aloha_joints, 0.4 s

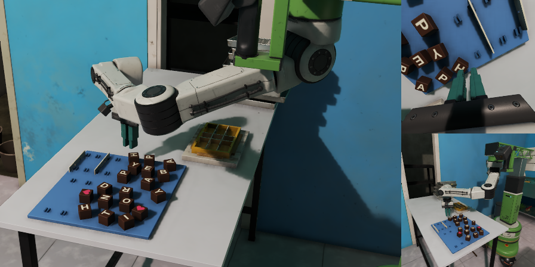R joints -40 75 93 92 -75 -88 58, 805 -72 69, -1 0 -100, 94 -34 -1, 14. Torso joints 388. Base. Camera 288 1256 811, 20 -87 -45, -97 -24 4
[-0.706, 1.302, 1.626, 1.597, -1.305, -1.529, 1.012, 0.14, 0.388, 0.000, 0.000, 0.000]

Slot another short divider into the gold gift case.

[-0.706, 1.299, 1.592, 1.350, -1.305, -1.493, 0.923, 0.14, 0.388, 0.000, 0.000, 0.000]
